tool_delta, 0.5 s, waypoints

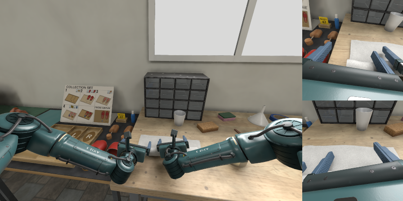R 106 427 475, 14 32 94, 97 -23 -6, 110. L -66 423 458, 13 31 94, 98 11 -17, 110. Base. Camera 466, 0 40 92, 100 0 0

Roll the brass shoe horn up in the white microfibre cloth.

R511504497499501498501 L498500525500499502501 B500500500
